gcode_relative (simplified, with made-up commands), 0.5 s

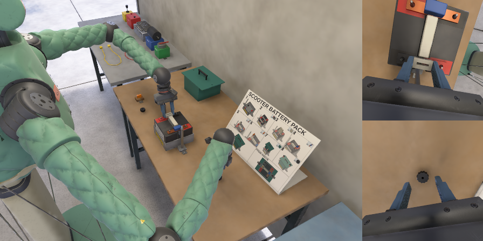R 703 -390 58, 0 0 -100, 90 43 0, 54. L 635 12 123, 0 -29 -96, -100 -1 0, 39. Base. Camera 223 -990 1018, 33 68 -66, 90 -44 -1

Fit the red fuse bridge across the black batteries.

T1 G91 G1 X-0.4 Y-0.1 Z0.3
T2 G91 G1 X0.3 Y0.2 Z-0.1 A0.0 B0.0 C0.0 S1.3
